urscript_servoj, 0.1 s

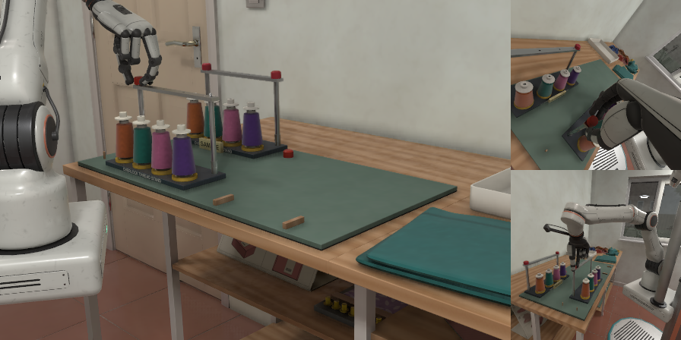R joints -82 30 68 -76 125 75, 266 552 222, 1 0 -100, 79 -61 1, 30, tips 21 40 177, 33 91 178, 9 91 177, -14 60 81, -31 59 73. Torso joints 424. Base. Camera 281 -1173 466, 15 95 -28, 99 -17 -3
servoj([-1.4311, 0.5191, 1.1932, -1.3346, 2.1859, 1.3088])
rq_move(199)
set_thumb([0.021, 0.040, 0.177])
set_index([0.033, 0.091, 0.178])
set_middle([0.009, 0.091, 0.177])
set_ring([-0.014, 0.060, 0.081])
set_little([-0.031, 0.059, 0.073])
set_torso([0.424])
set_base([0.000, 0.000, 0.0000])

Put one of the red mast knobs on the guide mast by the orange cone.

servoj([-1.4457, 0.3620, 1.4186, -1.2110, 1.8126, 1.2679])
rq_move(192)
set_index([0.033, 0.093, 0.178])
set_middle([0.009, 0.094, 0.178])
set_ring([-0.014, 0.058, 0.087])
set_little([-0.030, 0.057, 0.080])
